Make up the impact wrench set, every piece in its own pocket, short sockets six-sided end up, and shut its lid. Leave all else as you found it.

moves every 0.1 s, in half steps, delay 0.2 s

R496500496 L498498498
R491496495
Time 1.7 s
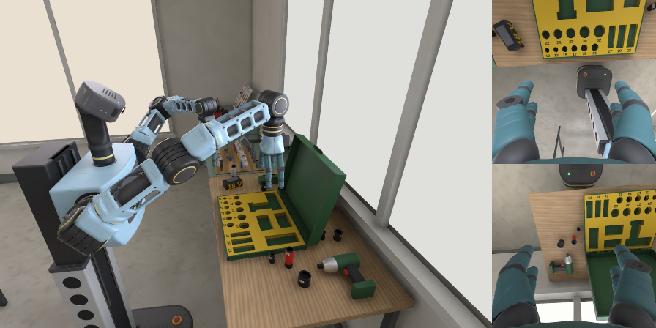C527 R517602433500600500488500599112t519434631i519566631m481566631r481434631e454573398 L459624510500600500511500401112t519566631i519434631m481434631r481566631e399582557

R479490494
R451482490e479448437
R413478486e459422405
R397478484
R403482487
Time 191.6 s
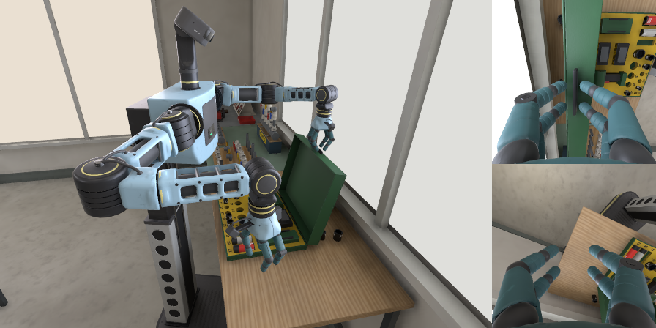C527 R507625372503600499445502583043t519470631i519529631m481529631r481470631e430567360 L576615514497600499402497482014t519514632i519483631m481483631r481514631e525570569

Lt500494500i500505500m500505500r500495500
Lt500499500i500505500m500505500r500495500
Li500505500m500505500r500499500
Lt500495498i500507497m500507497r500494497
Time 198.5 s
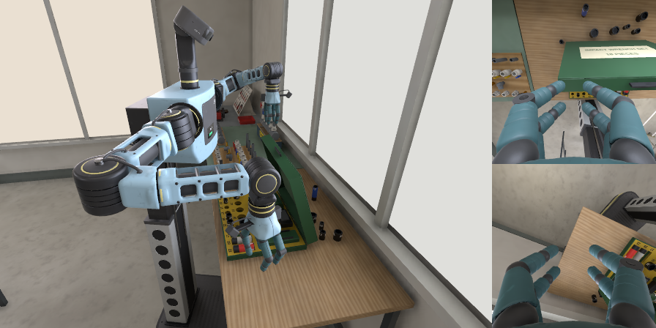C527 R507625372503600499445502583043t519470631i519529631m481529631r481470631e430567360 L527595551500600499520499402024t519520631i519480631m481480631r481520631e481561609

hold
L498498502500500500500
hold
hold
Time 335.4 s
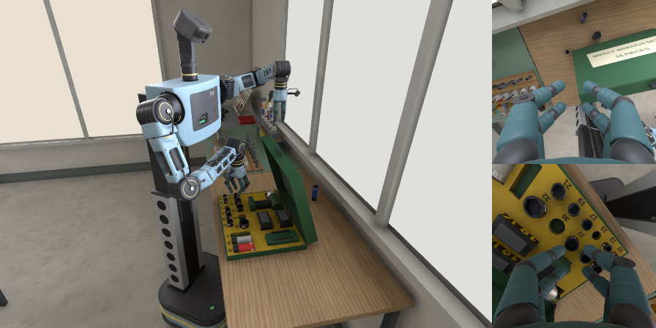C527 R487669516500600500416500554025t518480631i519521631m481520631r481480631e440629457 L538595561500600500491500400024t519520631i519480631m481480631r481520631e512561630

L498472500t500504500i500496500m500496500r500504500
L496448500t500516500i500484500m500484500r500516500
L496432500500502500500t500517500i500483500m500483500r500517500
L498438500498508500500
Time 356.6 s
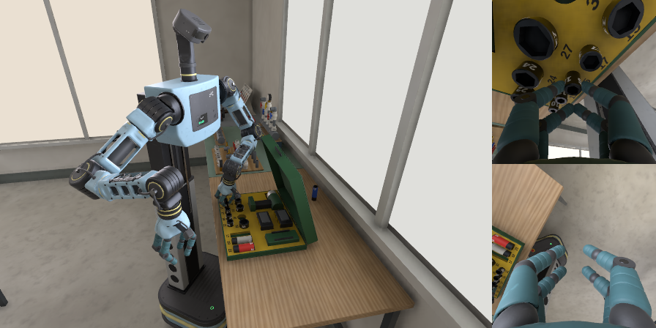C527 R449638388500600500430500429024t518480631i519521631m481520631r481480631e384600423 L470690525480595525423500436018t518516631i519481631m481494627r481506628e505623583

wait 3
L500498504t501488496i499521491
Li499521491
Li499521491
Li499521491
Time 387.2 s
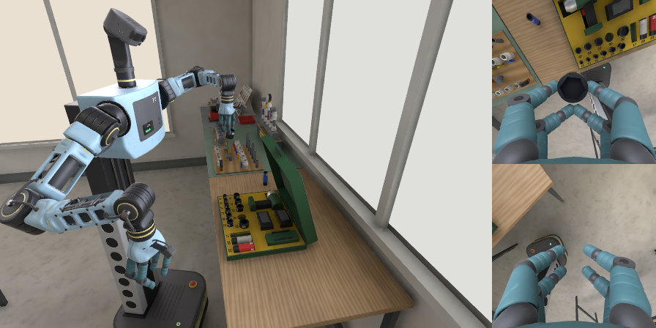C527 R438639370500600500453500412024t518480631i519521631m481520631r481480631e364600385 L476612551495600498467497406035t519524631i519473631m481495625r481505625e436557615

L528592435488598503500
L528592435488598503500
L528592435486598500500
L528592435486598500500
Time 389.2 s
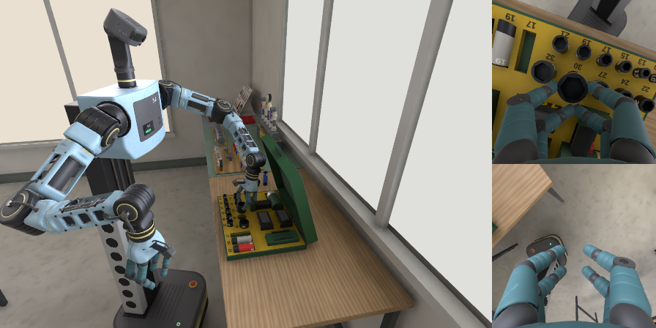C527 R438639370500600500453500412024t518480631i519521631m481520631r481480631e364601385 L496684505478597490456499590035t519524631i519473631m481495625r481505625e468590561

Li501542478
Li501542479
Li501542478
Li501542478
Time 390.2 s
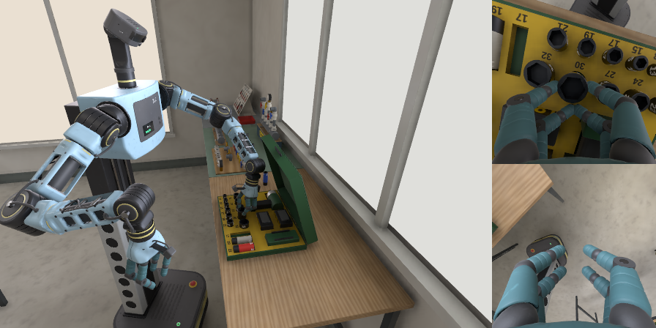C527 R438639370500600500453500412024t518480631i519521631m481520631r481480631e364601385 L496689505480597489457501590035t519524631i519473631m481495625r481505625e467592560

L498506504i501542478
L498510502i501542478
L498510502i501542478
L498512502i501542478
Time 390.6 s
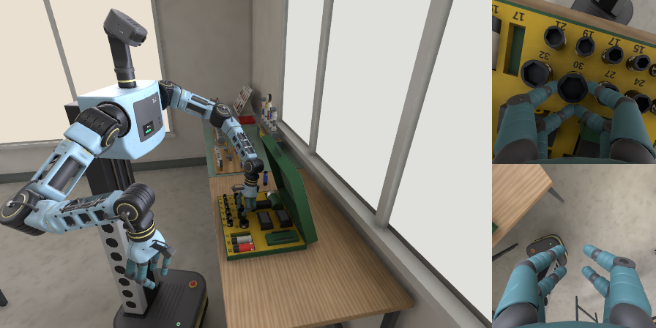C527 R438639370500600500453500412024t518480631i519521631m481520631r481480631e364601385 L496690506481598489457502590035t519524631i519473631m481495625r481505625e467593561

L498512504i501542479
L500510502i502542479
Li502542478
Li502542478
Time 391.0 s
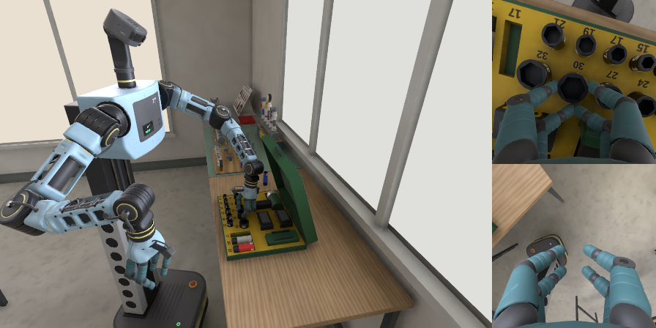C527 R438639370500600500453500412024t518480631i519521631m481520631r481480631e364601385 L496692506481597488457502590035t519524631i519473631m481495625r481505625e466594560

Li502542478
Li502542478
Li502542478
L498498502t500479493i501533486m500514492r500486492
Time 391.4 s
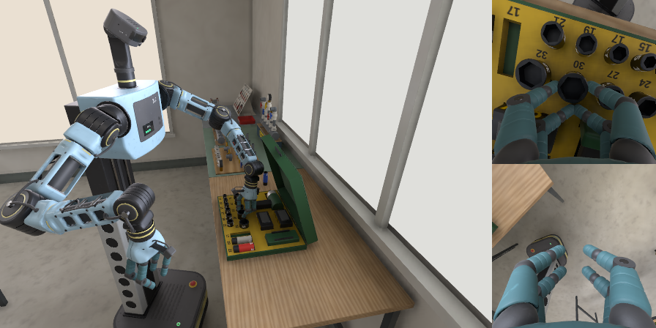C527 R438639370500600500453500412024t518480631i519521631m481520631r481480631e364601385 L496693506481597489457502590035t519524631i519473631m481495625r481505625e466594560

Lt500493498i501512497m500505498r500495498
Lt500501500i500499500m500499500r500501500
Lt500503500i500497500m500497500r500503500
Lt500505500i500496500m500495500r500505500
Lt500508500i500493499m500483503r500517503
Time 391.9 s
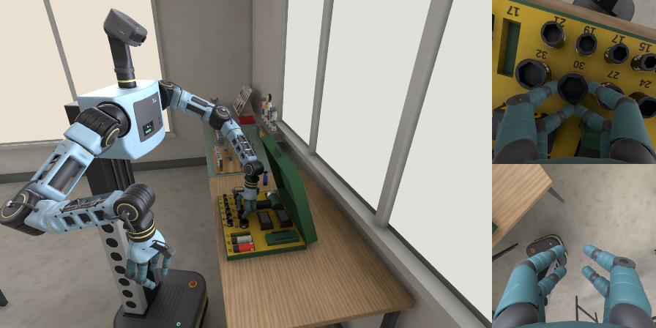C527 R438639370500600500453500412024t518480631i519521631m481520631r481480631e364601385 L496693505481597489457502590038t519525631i519471631m481493626r481507626e466594560

Lt500505500i500495499m500481504r500519504
Lt500501500i500501500m500483504r500517504
Lm500489502r500511502
Lr500506501
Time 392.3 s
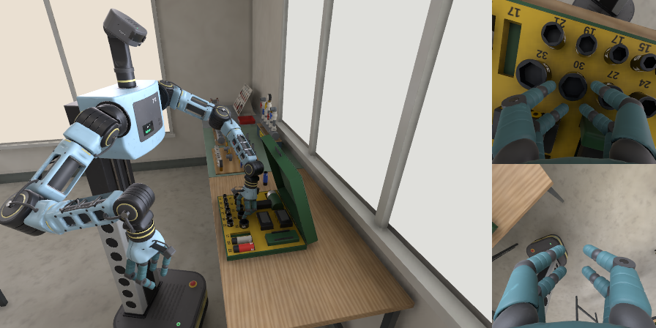C527 R438639370500600500453500412024t518480631i519521631m481520631r481480631e364601385 L496692505481597488457502590051t519532631i519465631m481478629r481522629e466594560

Lm500496501r500503501
Lr500502501
hold
hold
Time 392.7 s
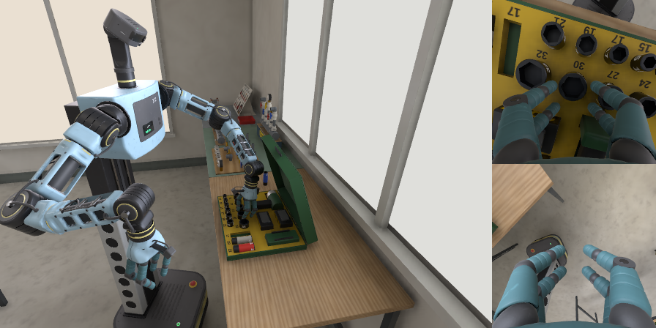C527 R438639370500600500453500412024t518480631i519521631m481520631r481480631e364601385 L496693506481597488457502590046t519531631i519469631m481469631r481531631e466594560

hold
hold
L498498504
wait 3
L498476504t500506500i500494500m500494500r500506500
L496454504t500508500i500493500m500492500r500508500
L495434507502506498500i500493500r500507500
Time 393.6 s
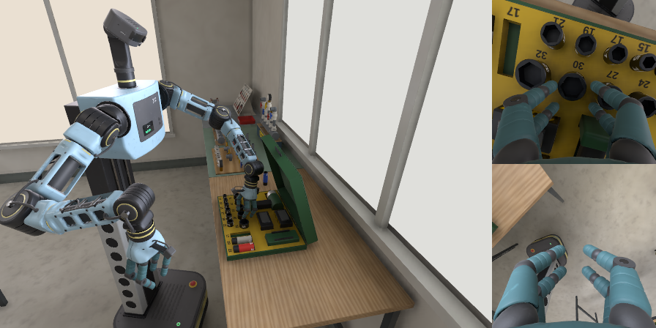C527 R438639370500600500453500412024t518480631i519521631m481520631r481480631e364601385 L496692506481597488457502590048t519532631i519468631m481468631r481532631e466594560

L490432513504514496500i500496500r500505500e514450532
L486440531509534493500e512448532
L478452548513552489500r500501500e513450528
L472466565519570488500
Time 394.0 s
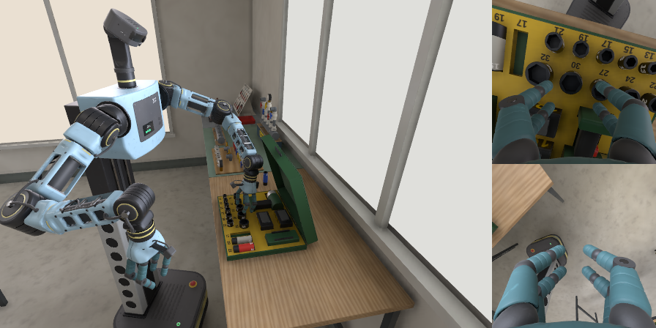C527 R438639370500600500453500412024t518480631i519521631m481520631r481480631e364601385 L495682507482598491463502593061t519539631i519462631m481462631r481539631e468587566

L471474575523582489500
L472482583527590489500
L476488586529592491500
L482494590531594491500e505464513
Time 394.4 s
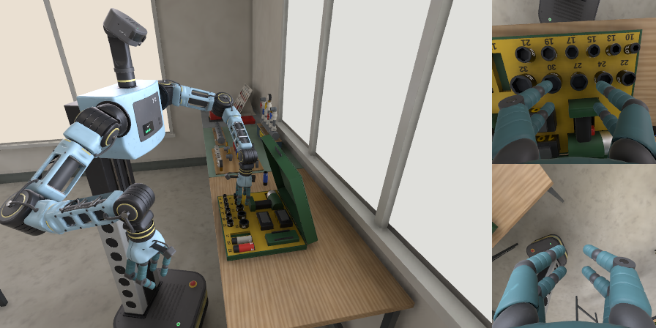C527 R438639370500600500453500412024t518480631i519521631m481520631r481480631e364601385 L491678518489599507501493600061t519539631i519461631m481461631r481539631e469580571

L490496591533592494500e500476518
L499498595535592494500e495488524
L507502597535592496500e488506535
L515506596538590498500e484518536
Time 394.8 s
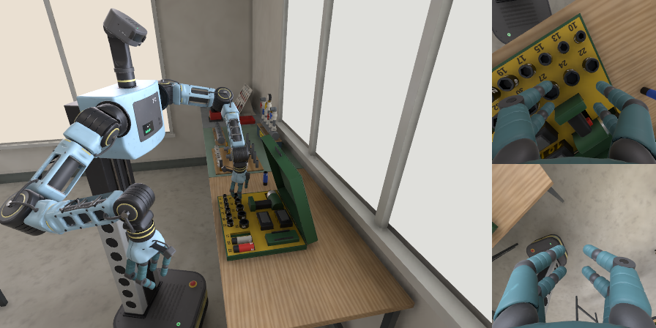C527 R438639370500600500453500412024t518480631i519521631m481520631r481480631e364601385 L490677531502597526546477586061t519539631i519461631m481461631r481539631e469576574

L523510597540590501500e480530538
L532512592544588505500e480530532
L538514589547586507500e483530522
L547516586551584512500e484532516
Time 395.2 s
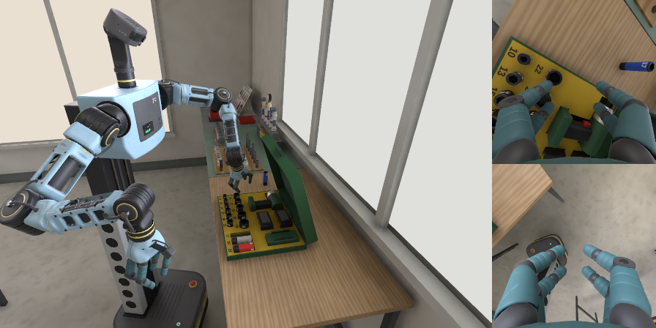C527 R438639370500600500453500412024t518480631i519521631m481520631r481480631e364601385 L493678546517590540579463549061t519539631i519461631m481461631r481539631e466579580

L553518585553580516500e487532509
L559522581556578520500e488536501
L563522580558574525500e491538493
L568524578559572527500e491540487
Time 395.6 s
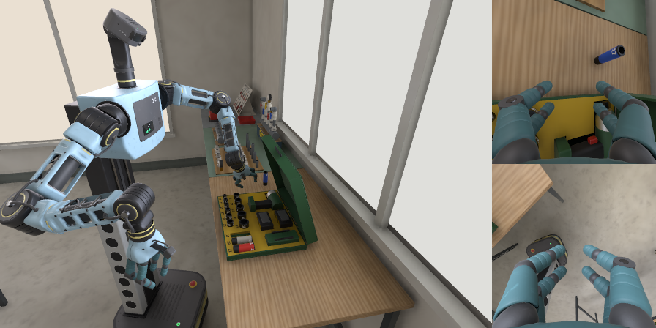C527 R438639370500600500453500412024t518480631i519521631m481520631r481480631e364601385 L501680559530580552593464502061t519539631i519461631m481461631r481539631e464583582

L568524578561568529500e490544485
L562524572557562529500e490542481
L553522560551552526500e488542481
L535524544538538518500e490538481
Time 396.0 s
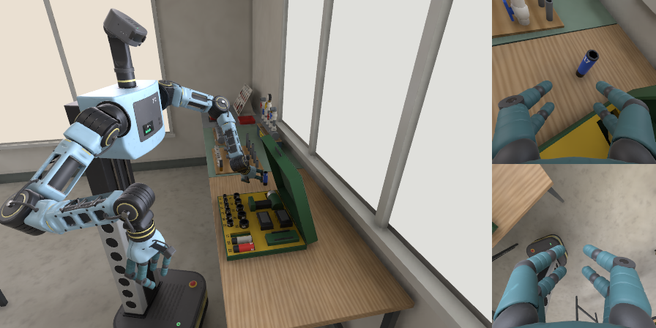C527 R438639370500600500453500412024t518480631i519521631m481520631r481480631e364601385 L512684571540568562590484459061t519539631i519461631m481461631r481539631e463590580

L521524529525524511500
hold
hold
hold
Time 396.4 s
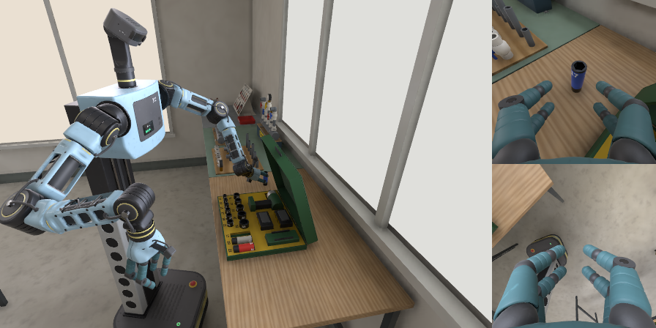C527 R438639370500600500453500412024t518480631i519521631m481520631r481480631e364601385 L517687576545560566583499444061t519539631i519461631m481461631r481539631e461594578

L500502502500500500500
hold
hold
hold
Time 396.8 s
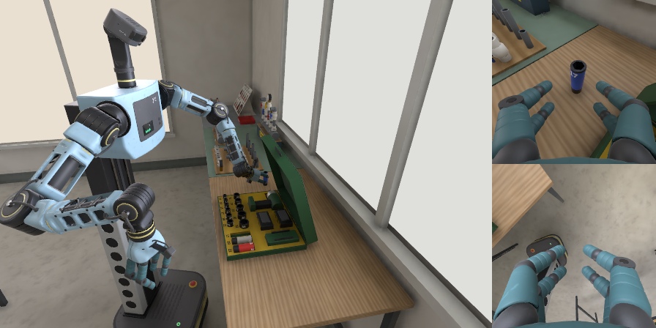C527 R438639370500600500453500412024t518480631i519521631m481520631r481480631e364601385 L517688576545560566582500443061t519539631i519461631m481461631r481539631e461595577

L507510507t500494500i500506500m500506500r500494500
L517524514t500497500i500504500m500504500r500496500
L526536523t500489499i500517498m500517498r500483498
L527542529t500495500i500505500m500505500r500495500
L525538529498500500500t500495500i500505500m500505500r500495500
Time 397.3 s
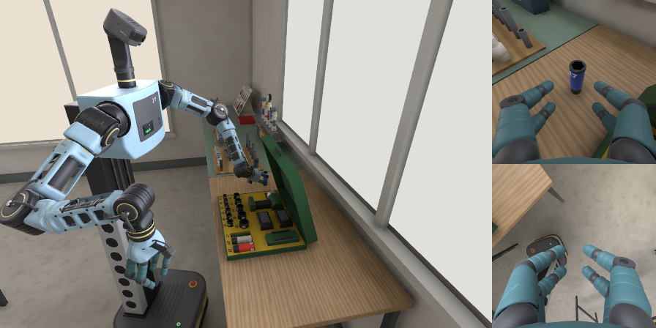C527 R438639370500600500453500412024t518480631i519521631m481520631r481480631e364601385 L519690577545560566582500443054t519535631i519465631m481465631r481535631e461597575

L517530526t500498500i500504500m500503500r500497500
L510518519t500489498i500518496m500518496r500482496
Lt500498500i500501500m500501500r500499500
Lt500494499i500507498m500508498r500492498
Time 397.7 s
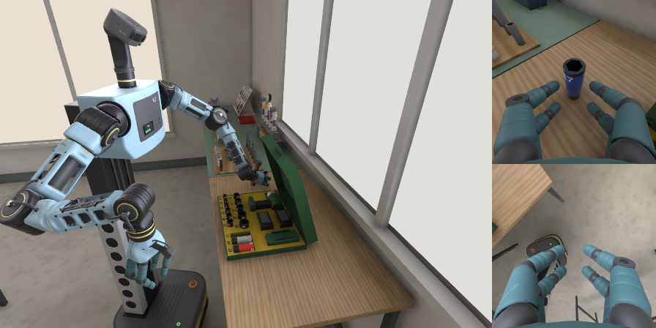C527 R438639370500600500453500412024t518480631i519521631m481520631r481480631e364601385 L522695581545560566583500444038t519528631i519474631m481473631r481527631e460601571

Lt500504501i500492502m500492502r500508502
Lt500503501
hold
L498500502t500495501i500506501m500505501r500495501
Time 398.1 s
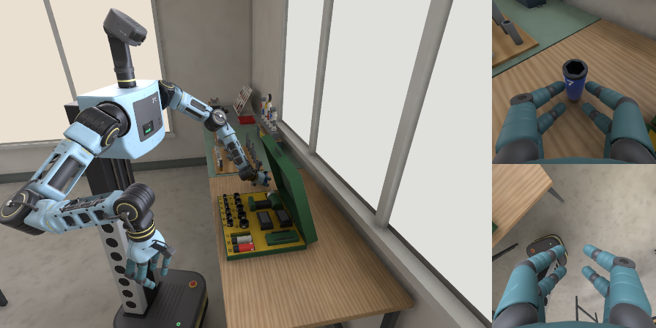C527 R438639370500600500453500412024t518480631i519521631m481520631r481480631e364601385 L523696582545560566582500443031t519524630i519478630m481478630r481522630e459602571

Lt500488500i500512500m500512500r500488500
Lt500488500
Lt500493498i500511497m500510497r500490497
Lt500486494i500523489m500519491r500480491
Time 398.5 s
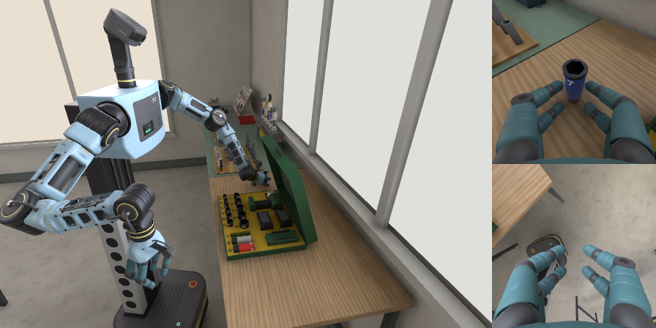C527 R438639370500600500453500412024t518480631i519521631m481520631r481480631e364601385 L523696582545560566582500443023t519520631i519481632m481481631r481519631e459602571

Lt500479489i500534480m500528483r500472483
Lt500480491i500531483m500521488r500479488
Lt500478491i500532483m500518490r500482490
Lt500477490i500534481m500519489r500481489
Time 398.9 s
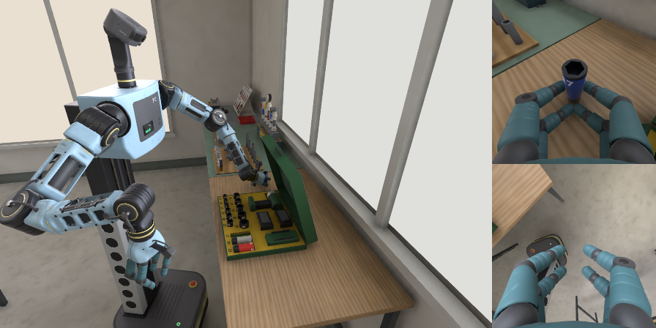C527 R438639370500600500453500412024t518480631i519521631m481520631r481480631e364601385 L523696582545560566582500443019t519518630i519483631m481495626r481505626e459602571

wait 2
L498474500t500475488i500537478m500522486r500478486
L498448500r500477485
L496424500498498498500i500538477m500523485
L491414493494496495500
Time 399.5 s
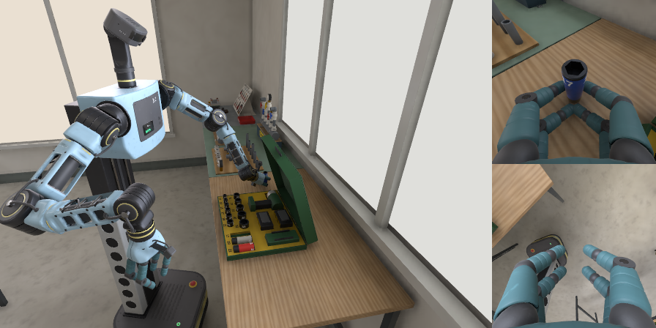C527 R438639370500600500453500412024t518480631i519521631m481520631r481480631e364601385 L523695582545561566582500443019t519518630i519483631m481495626r481505627e460600573

L471422471484486484500
L450434442469476470500
L429452415455464457500
L415464398446456447500
